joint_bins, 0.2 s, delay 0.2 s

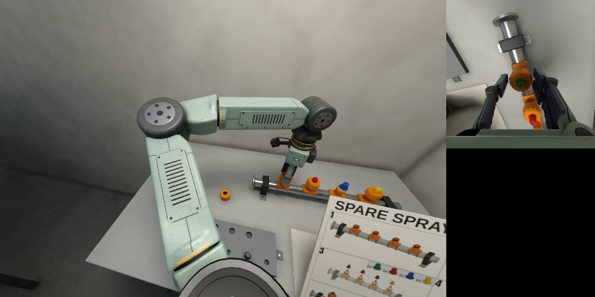R joints -39 112 81 116 66 89 -147, 612 -163 112, 0 1 -100, 94 -35 0, 48. Torso joints 614. Base. Camera 240 13 533, 75 11 -65, 15 -99 0

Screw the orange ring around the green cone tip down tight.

128 128 128 128 128 128 128 103 128 128 128 128
